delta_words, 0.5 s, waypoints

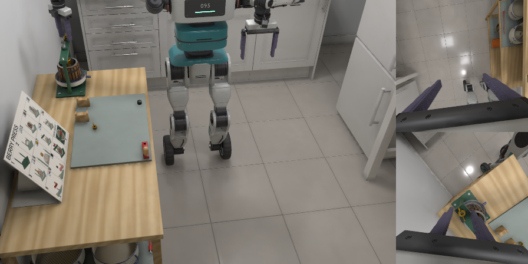R -675 1117 2024, 0 100 0, 79 0 -61, 54. L 284 1020 1701, 0 100 0, -99 0 -16, 128. Base. Camera 1354, 1 66 75, 100 -1 0

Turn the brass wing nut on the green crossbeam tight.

R right 0 ccw 45 L right 0 B501500500
